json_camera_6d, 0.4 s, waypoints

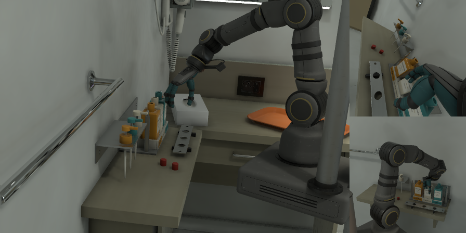R 18 -42 1603, -6 95 30, -86 10 -50, 51, tips 13 7 104, 18 71 105, 4 71 105. Base. Camera 571, 5 -95 -30
{"arm": {"position": [0.018, -0.042, 1.603], "rotation": [0.502, 0.288, -0.816, -0.863, 0.097, -0.497], "gripper": 0.051, "thumb": [0.013, 0.007, 0.104], "index": [0.018, 0.071, 0.105], "middle": [0.004, 0.071, 0.105]}, "base": [0.000, 0.000, 0.000]}

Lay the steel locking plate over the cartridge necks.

{"arm": {"position": [0.031, 0.037, 1.614], "rotation": [-0.072, 0.297, -0.952, -0.994, -0.105, 0.042], "gripper": 0.051, "thumb": [0.013, 0.007, 0.104], "index": [0.018, 0.072, 0.105], "middle": [0.004, 0.071, 0.105]}, "base": [0.000, 0.000, 0.000]}
